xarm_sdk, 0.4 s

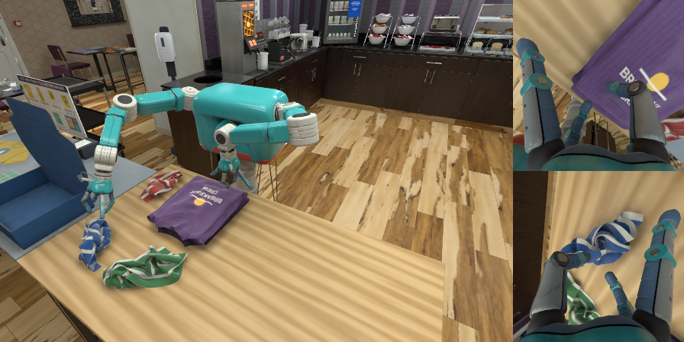R 681 -239 917, 49 -1 -87, -78 43 -45, 33, tips 0 -23 123, 93 0 112, 0 23 123, -97 0 108. L 336 142 946, 0 0 -100, 100 -2 0, 32, tips 0 23 123, 93 0 112, 0 -23 123, -95 0 110. Base. Camera 1067 671 1590, -73 -41 -55, -48 88 -2
right.set_servo_cartesian([681.1, -239.1, 916.5, -152.9, 11.6, -113.1])
right.set_gripper_position(224)
right.move_thumb(0.0, -23.4, 122.9)
right.move_index(92.7, 0.0, 111.6)
right.move_middle(0.0, 23.2, 123.1)
right.move_ring(-96.8, 0.0, 107.8)
left.set_servo_cartesian([335.6, 141.5, 946.2, -179.9, -0.2, 88.8])
left.set_gripper_position(219)
left.move_thumb(0.0, 22.9, 122.9)
left.move_index(92.8, 0.0, 111.6)
left.move_middle(0.0, -22.9, 123.2)
left.move_ring(-94.9, 0.0, 109.7)
base.move(0.0, 0.0, 0.0)

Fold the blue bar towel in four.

right.set_servo_cartesian([698.8, -235.4, 888.2, -156.3, 13.4, -118.9])
right.set_gripper_position(227)
right.move_thumb(0.0, -23.7, 123.1)
right.move_index(94.8, 0.0, 109.6)
right.move_middle(0.0, 23.5, 122.8)
right.move_ring(-96.7, 0.0, 108.0)
left.set_gripper_position(220)
left.move_thumb(0.0, 22.6, 122.7)
left.move_index(96.2, 0.0, 108.3)
left.move_middle(0.0, -23.0, 123.0)
left.move_ring(-97.1, 0.0, 107.6)
